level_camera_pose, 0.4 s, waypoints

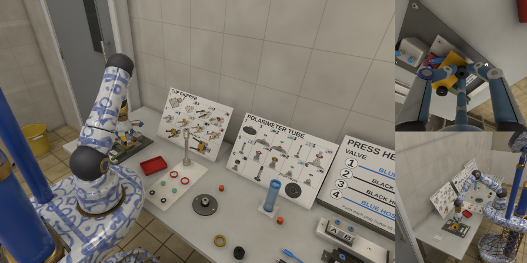R -366 766 998, 0 100 1, -48 0 -88, 21, tips 0 -18 146, 17 9 146, -15 10 146. Base. Camera 1631, 1 57 82, 100 -2 0
R408691500500600501452500412021t500500500i500500500m500500500 B500500500

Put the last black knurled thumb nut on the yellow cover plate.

R408692500500600501401500489007t500513494i482490489m517489490
